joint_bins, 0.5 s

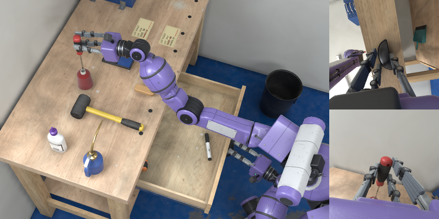R joints 99 71 42 56 8 -60 165, 697 -834 462, 75 -65 -16, -65 -76 3, 32. L joints 80 9 -106 128 -51 -78 -14, 213 -308 48, 44 -90 0, 0 -1 -100, 32. Torso joints 218. Camera 948 285 1805, -26 -45 -85, -90 44 4

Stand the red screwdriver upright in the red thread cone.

133 118 143 131 116 128 116 46 128 128 128 128 128 128 128 0 127
